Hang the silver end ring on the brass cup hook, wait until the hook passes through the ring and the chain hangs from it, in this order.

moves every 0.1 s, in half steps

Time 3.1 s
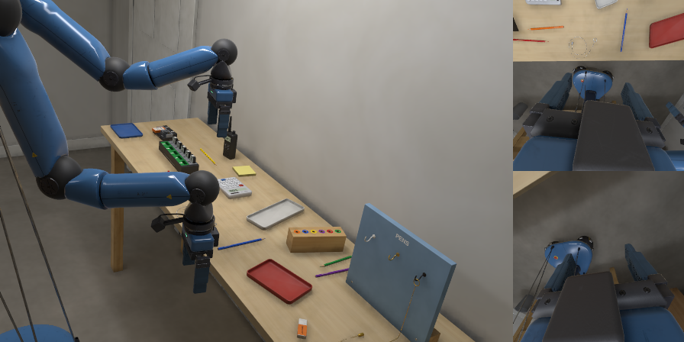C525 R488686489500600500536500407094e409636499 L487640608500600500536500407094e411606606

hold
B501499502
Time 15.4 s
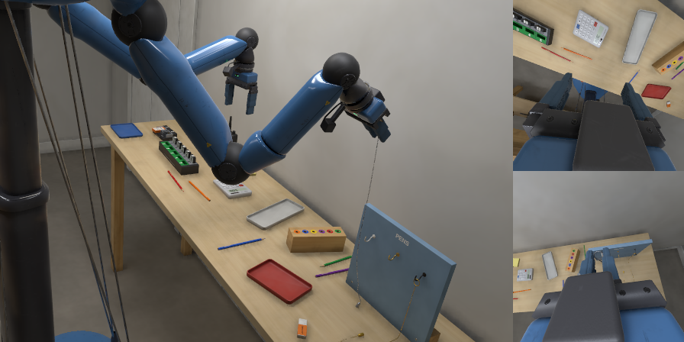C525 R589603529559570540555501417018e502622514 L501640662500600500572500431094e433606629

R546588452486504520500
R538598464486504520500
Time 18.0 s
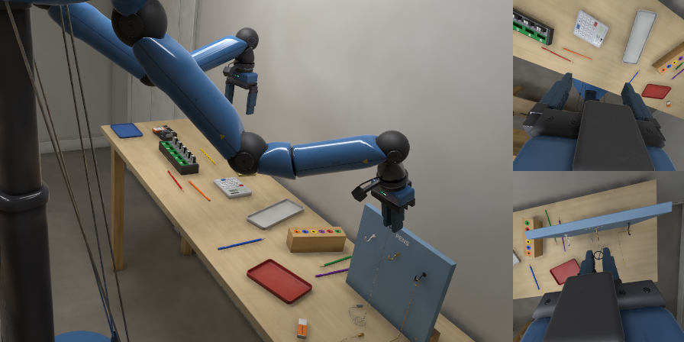C525 R605654518529594518554500416018e510615515 L501640662500600500572500431094e433606629

hold
hold
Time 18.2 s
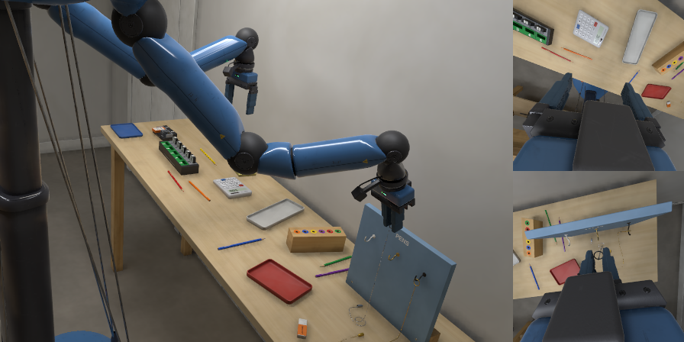C525 R605654518529594518554500416018e510615515 L501640662500600500572500431094e433606629

hold
R503516503
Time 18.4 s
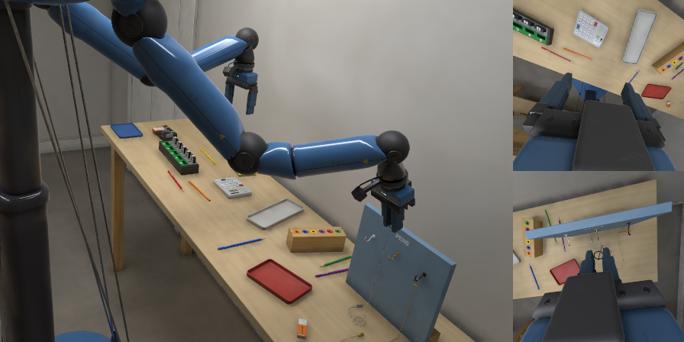C525 R605654518529594518554500416018e510615515 L501640662500600500572500431094e433606629

R506532505
R511544509
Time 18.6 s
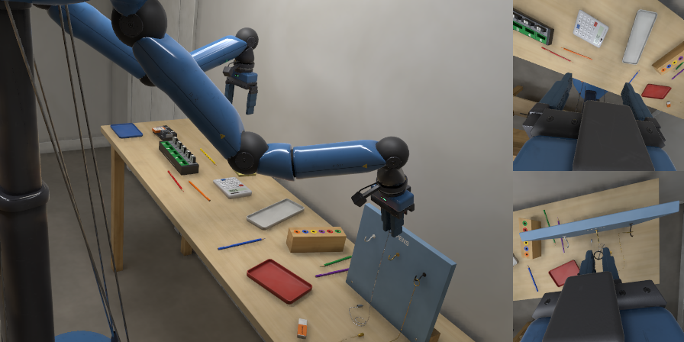C525 R606658519528594518554500416018e510615516 L501640662500600500572500431094e433606629

R513552509500500497500
R513554509
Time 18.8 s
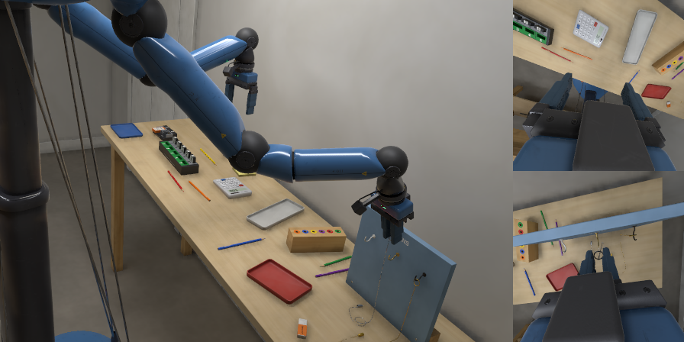C525 R607665520529594518554500416018e511615516 L501640662500600500572500431094e433606629

R511552509
R508540507
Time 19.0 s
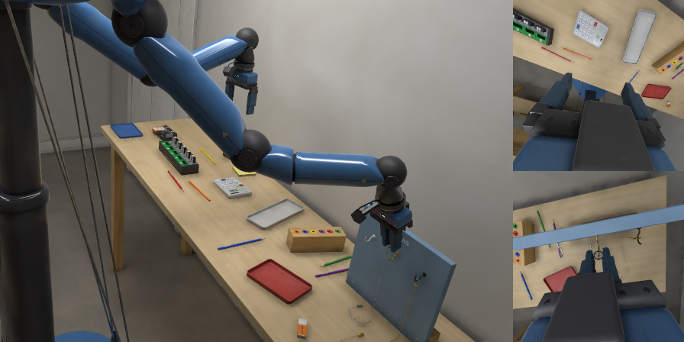C525 R608671521529594518554500416018e511614517 L501640662500600500572500431094e433606629

R503528503
R502520501
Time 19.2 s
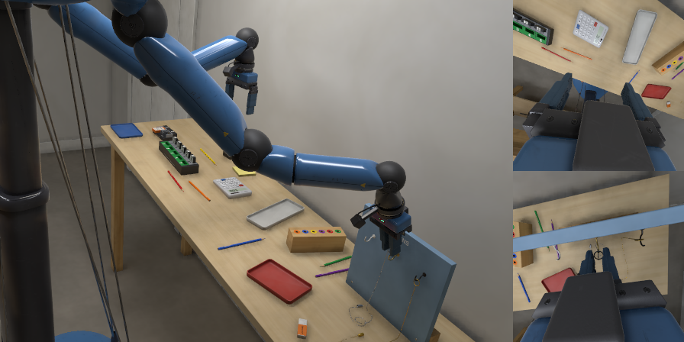C525 R609673521529594518554500416018e512614517 L501640662500600500572500431094e433606629

R502518501
R500518500
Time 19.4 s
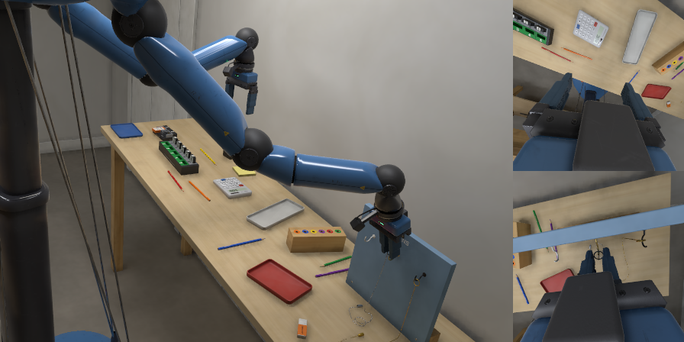C525 R609675521529594518554499416018e512613517 L501640662500600500572500431094e433606629

R499518502501502498500
R500514500503502497500
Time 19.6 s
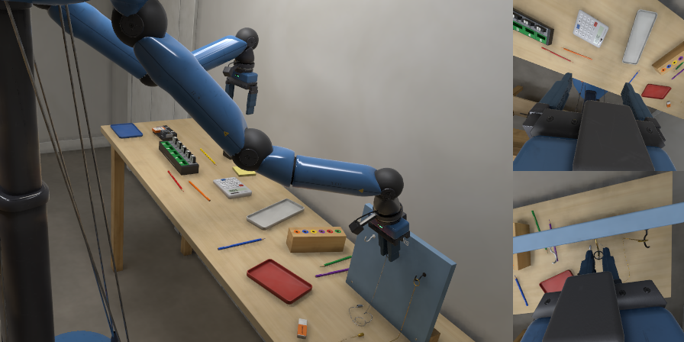C525 R609677521530593519553500415018e512614517 L501640662500600500572500431094e433606629

R502510501504500495500
R502508501504500495500
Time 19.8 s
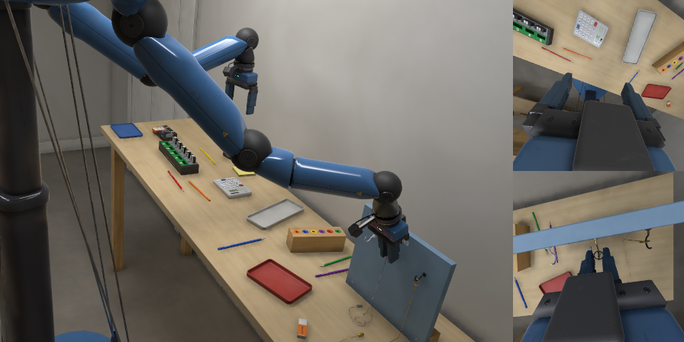C525 R609679522532593520553500415018e512614516 L501640662500600500572500431094e433606629

R500506500502500494500
R500504500502500494500
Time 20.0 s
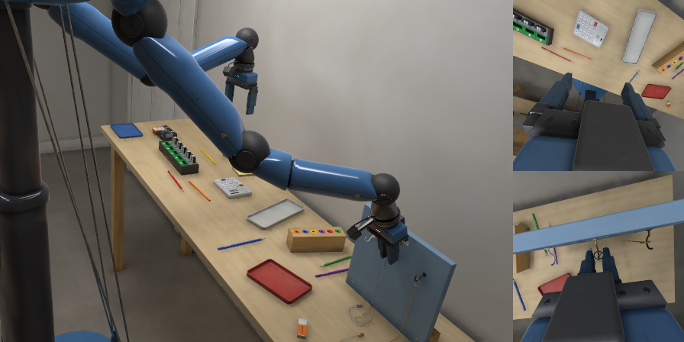C525 R609679522533592521553500415018e511615516 L501640662500600500572500431094e433606629

R500504500
R500502500501500498500
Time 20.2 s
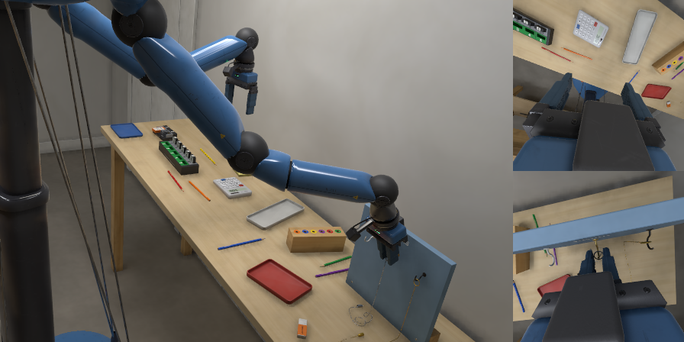C525 R610680522535591521553500415018e510615516 L501640662500600500572500431094e433606629

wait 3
R500498500500500500527
hold
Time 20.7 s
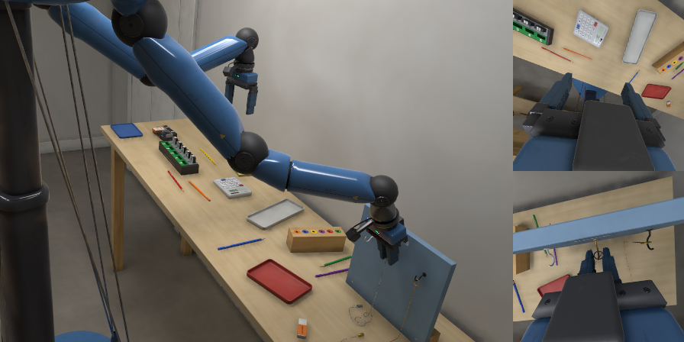C525 R610680522535591522553500415018e510616516 L501640662500600500572500431094e433606629

hold
R498500499
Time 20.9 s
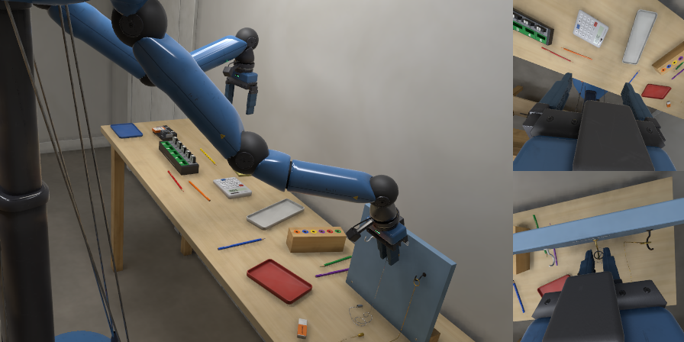C525 R610680522535591522553500415026e510616516 L501640662500600500572500431094e433606629

hold
hold
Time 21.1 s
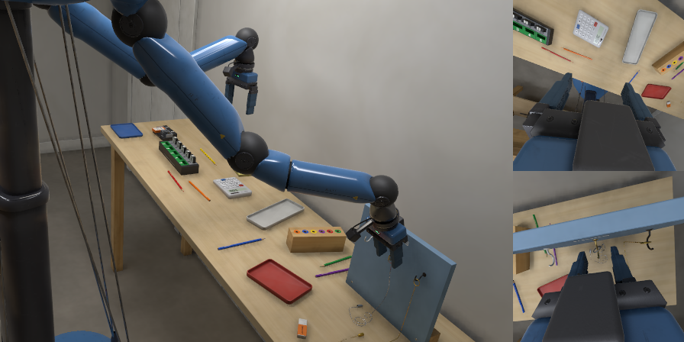C525 R610680522535591522553500415045e510616516 L501640662500600500572500431094e433606629

R494492498
R487482491497500503500
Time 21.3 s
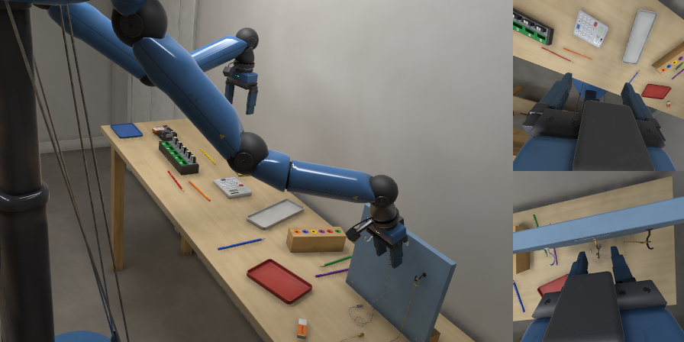C525 R609679521535591522553500415045e509616516 L501640662500600500572500431094e433606629

R476468485496500505500
R466456479496500507500
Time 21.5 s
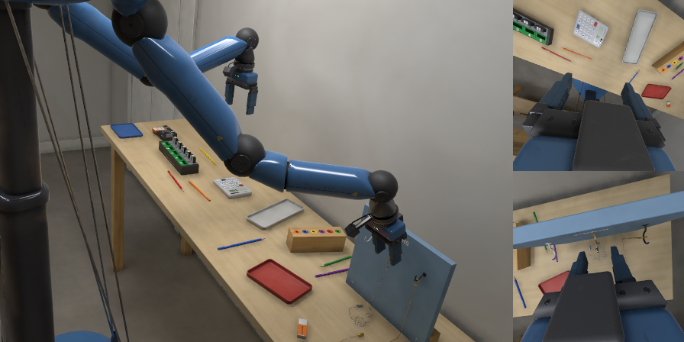C525 R607676520533592520553499415045e508618516 L501640662500600500572500431094e433606629

R457450474495500509500
R454444471495498509500
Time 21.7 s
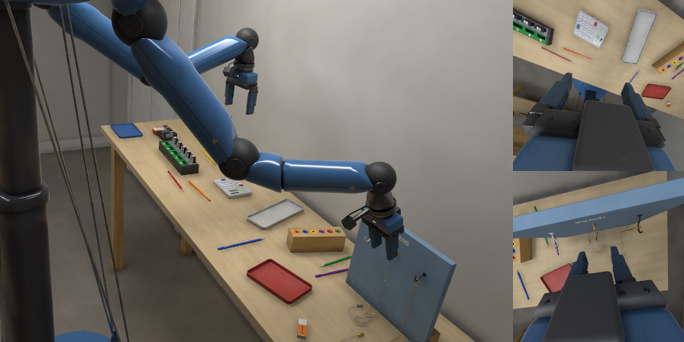C525 R602670517530593518553499415045e505620515 L501640662500600500572500431094e433606629

R457444474497498510500
R461452477495500509500
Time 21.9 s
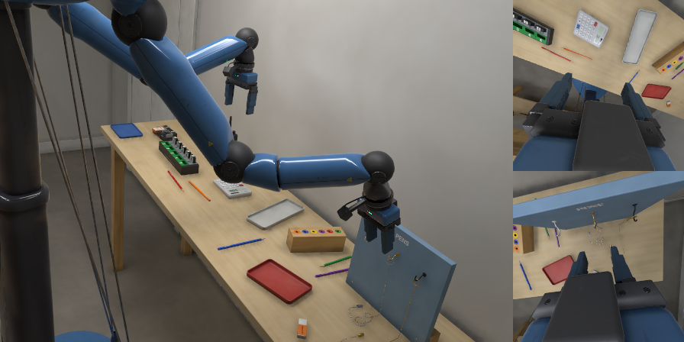C525 R598665514528594517554500416045e503622514 L501640662500600500572500431094e433606629

R472466484496500507500
R482478490498500506500
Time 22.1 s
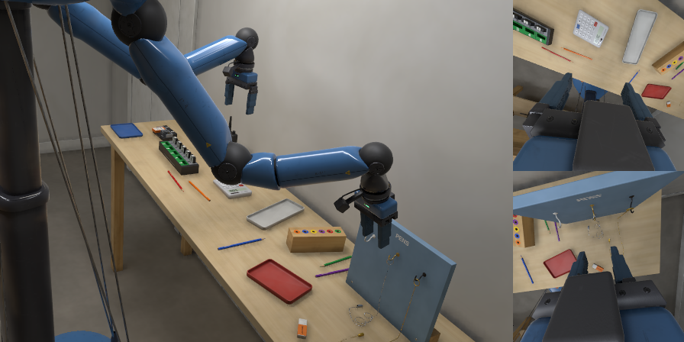C525 R594660512525596515553500415045e502622514 L501640662500600500572500431094e433606629

R490486494
hold
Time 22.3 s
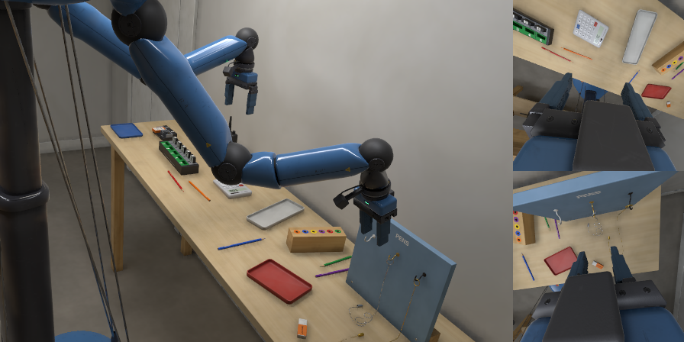C525 R593658511524596515553500415045e502622514 L501640662500600500572500431094e433606629

hold
hold
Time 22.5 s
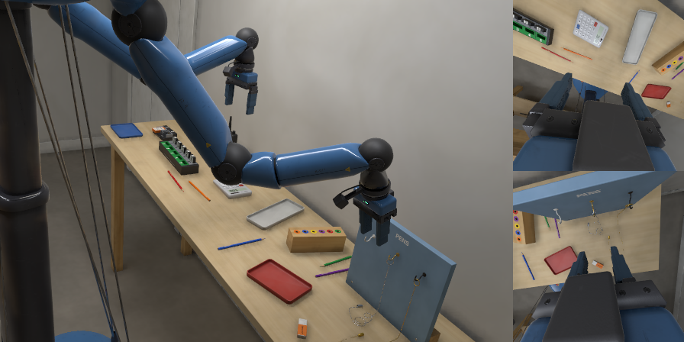C525 R592658511524596515553500415045e502622514 L501640662500600500572500431094e433606629

hold
hold
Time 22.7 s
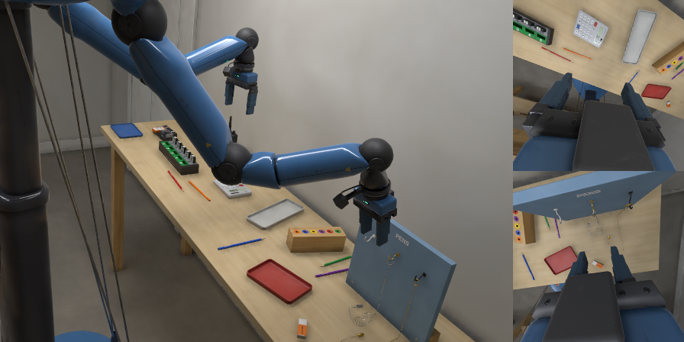C525 R592658511524596515553500415045e502622514 L501640662500600500572500431094e433606629

hold
hold
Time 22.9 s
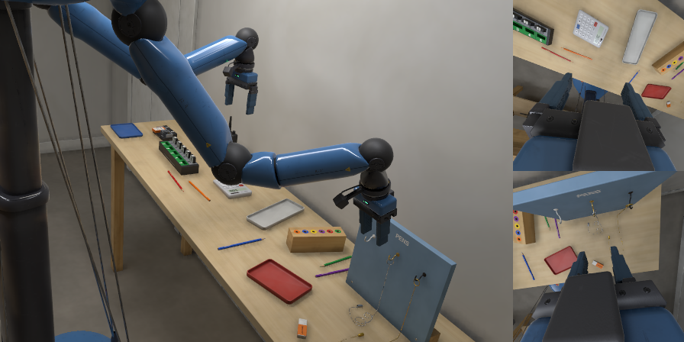C525 R592658511524596515553500415045e502622514 L501640662500600500572500431094e433606629

hold
hold
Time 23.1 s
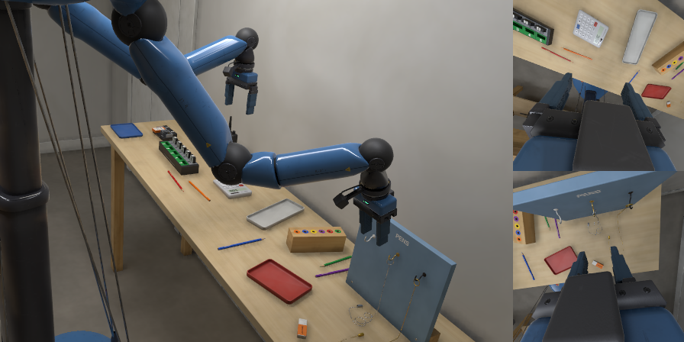C525 R592658511524596515553500415045e502622514 L501640662500600500572500431094e433606629

hold
hold
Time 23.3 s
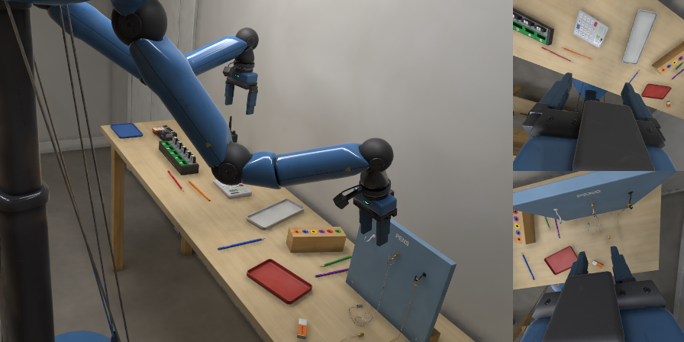C525 R592658511524596515553500415045e502622514 L501640662500600500572500431094e433606629

hold
hold
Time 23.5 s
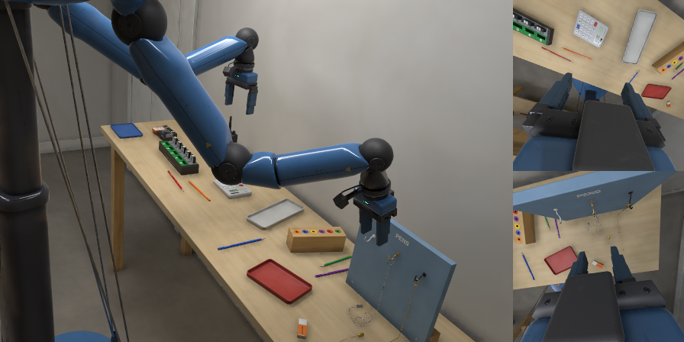C525 R592658511524596515553500415045e502622514 L501640662500600500572500431094e433606629

hold
hold
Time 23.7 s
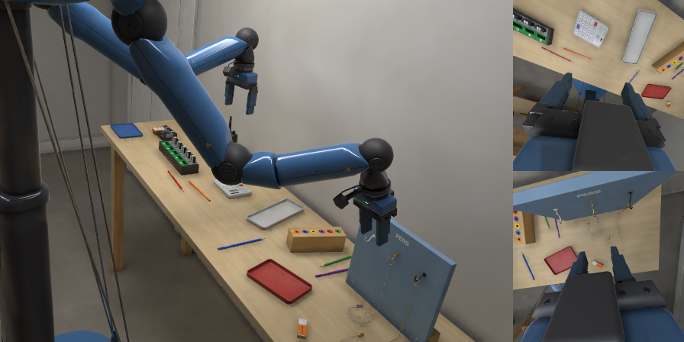C525 R592658511524596515553500415045e502622514 L501640662500600500572500431094e433606629

hold
hold
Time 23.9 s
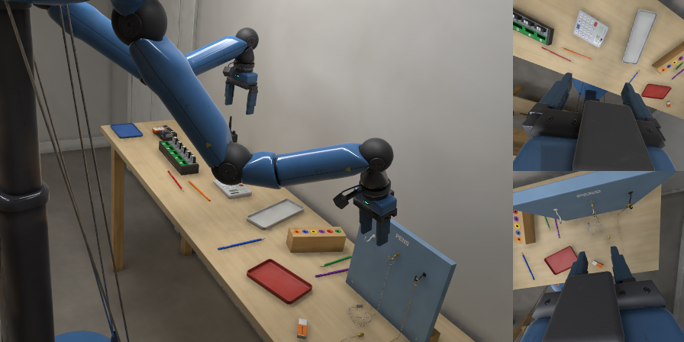C525 R592658511524596515553500415045e502622514 L501640662500600500572500431094e433606629

hold
hold
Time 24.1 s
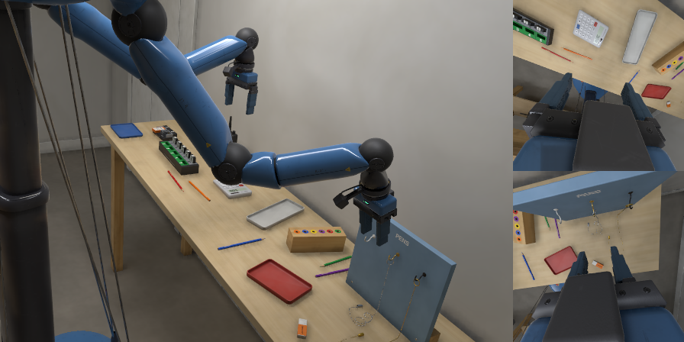C525 R592658511524596515553500415045e502622514 L501640662500600500572500431094e433606629

hold
hold
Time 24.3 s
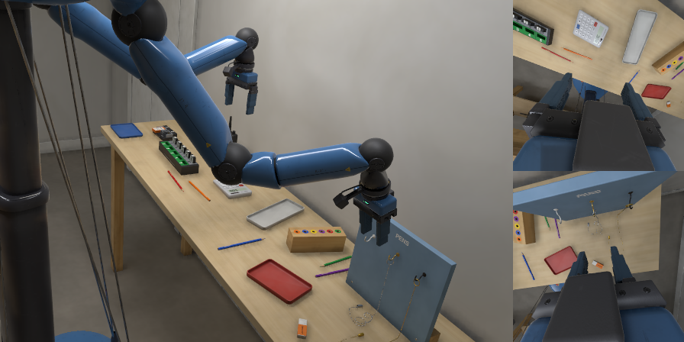C525 R592658511524596515553500415045e502622514 L501640662500600500572500431094e433606629

hold
hold
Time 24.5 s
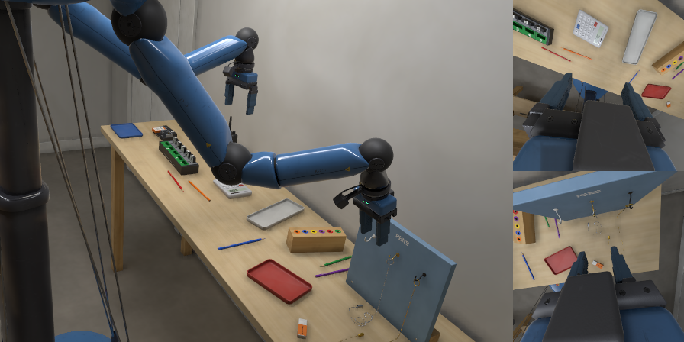C525 R592658511524596515553500415045e502622514 L501640662500600500572500431094e433606629

hold
hold
